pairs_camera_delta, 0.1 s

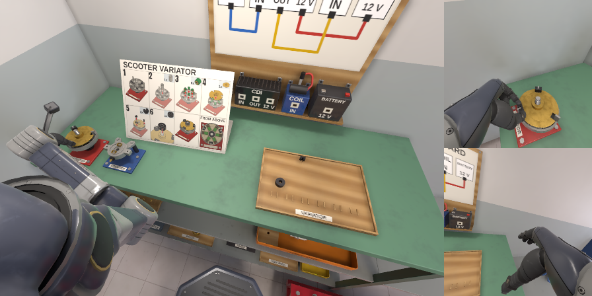R 484 111 284, 0 16 99, 69 -72 11, 96, tips 15 -12 123, 21 106 124, 4 106 125, -13 107 122, -28 104 102. L -543 -18 692, 9 15 98, 97 21 -12, 6, tips 16 -33 124, 15 -62 125, 7 -45 62, -10 -43 56, -22 -41 51. Base. Head 18 52. Camera 1422, 0 -62 -78

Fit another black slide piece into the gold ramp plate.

R: position x=+0 y=+0 z=+0 | L: position x=+0 y=+1 z=+1 grip=-1 thumb thumb_x=+0 thumb_y=+1 thumb_z=+0 index index_x=+0 index_y=-1 index_z=+0 middle middle_x=+0 middle_y=+1 middle_z=+1 ring ring_x=+0 ring_y=+0 ring_z=+0 little little_x=+0 little_y=+0 little_z=+0 | base forward=+0 left=+0 turn_left=+0.0 | head pan=-0.1 tilt=-0.1
